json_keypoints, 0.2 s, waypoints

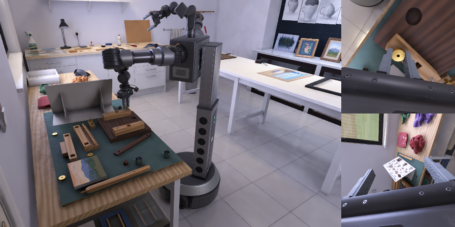R 550 -282 591, 60 62 -50, -1 -63 -78, 110. L 370 362 106, 0 0 -100, 10 100 0, 25. Base. Camera -467 1546 736, 35 -83 -43, -92 -40 1
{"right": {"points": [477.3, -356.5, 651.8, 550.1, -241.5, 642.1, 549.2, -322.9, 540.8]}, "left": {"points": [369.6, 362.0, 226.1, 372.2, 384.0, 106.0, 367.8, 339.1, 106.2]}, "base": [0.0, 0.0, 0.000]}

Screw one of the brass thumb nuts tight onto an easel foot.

{"right": {"points": [477.4, -356.7, 651.8, 550.2, -241.6, 642.1, 549.3, -323.0, 540.7]}, "left": {"points": [369.6, 361.9, 220.0, 371.1, 371.5, 99.9, 369.2, 351.5, 100.0]}}
